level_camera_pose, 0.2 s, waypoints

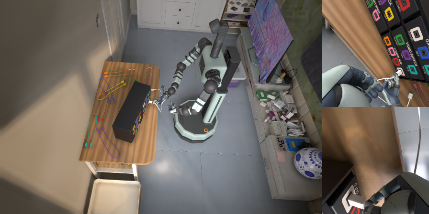R 17 1615 1106, -91 -7 -41, 0 99 -16, 0, tips 10 35 104, 14 44 106, 6 37 53, -8 36 47. L 153 1440 976, -33 19 93, 41 -86 32, 24, tips 12 -21 104, 18 -58 106, 3 -57 105, -10 -58 102. Base. Camera 1658, 5 83 55, 100 -5 0
R504904526409493459500599484000t500500500i500500500m500500500r500500500 L538860494467519593541414532024t500500500i500500500m500500500r500500500 B500500500

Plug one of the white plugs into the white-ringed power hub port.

R504904527409493459499599484000t504514495i503484493
